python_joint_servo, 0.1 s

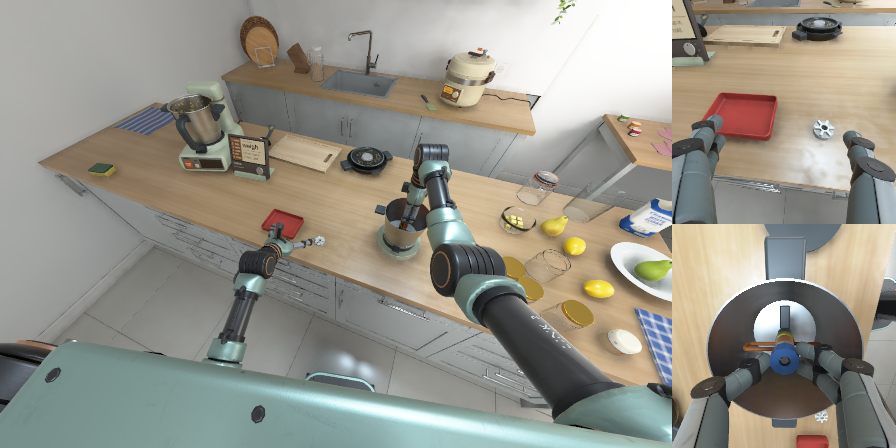R joints 52 -7 46 -4 -98 -164, 661 -165 172, 1 0 -100, -98 18 -1, 26, tips 0 -23 145, 12 21 146, -12 20 146. L joints -9 2 105 9 -42 77, 563 230 107, 81 -8 -57, -15 -99 -7, 126, tips 0 75 145, 12 -74 147, -12 -74 147. Torso joints 929. Base. Head 8 52. Camera 130 11 763, 61 9 -79, 14 -99 0
right.servo_j([0.915, -0.129, 0.810, -0.076, -1.715, -2.866])
right.gripper.move(0.026)
right.move_thumb(0.000, -0.023, 0.145)
right.move_index(0.012, 0.021, 0.146)
right.move_middle(-0.012, 0.020, 0.146)
left.servo_j([-0.151, 0.043, 1.835, 0.156, -0.725, 1.345])
left.gripper.move(0.126)
left.move_thumb(0.000, 0.075, 0.145)
left.move_index(0.012, -0.074, 0.147)
left.move_middle(-0.012, -0.074, 0.147)
torso.move(0.929)
base.move(0.000, 0.000, 0.000)
head.move(0.140, 0.907)

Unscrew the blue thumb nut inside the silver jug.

right.servo_j([0.930, -0.126, 0.779, -0.076, -1.707, -2.413])
right.gripper.move(0.031)
right.move_thumb(0.000, -0.026, 0.145)
right.move_index(0.012, 0.025, 0.146)
right.move_middle(-0.012, 0.025, 0.146)
left.servo_j([-0.150, 0.043, 1.832, 0.156, -0.725, 1.345])
